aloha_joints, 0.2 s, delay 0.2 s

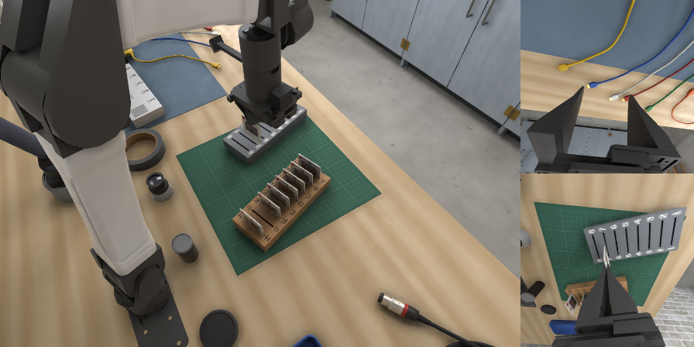R joints 23 14 95 72 90 97, 350 -127 913, -2 0 -100, 96 28 -2, 1. L joints 1 25 78 78 91 1, 397 295 926, -1 2 -100, 1 100 2, 75. Camera 190 -535 1340, 22 55 -81, 87 -48 -9
[0.021, 0.433, 1.357, 1.358, 1.588, 0.016, 1.00, 0.405, 0.245, 1.661, 1.257, 1.563, 1.688, 0.01]

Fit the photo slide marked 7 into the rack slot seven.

[0.021, 0.433, 1.357, 1.358, 1.588, 0.016, 1.00, 0.405, 0.245, 1.674, 1.247, 1.562, 1.692, 0.00]
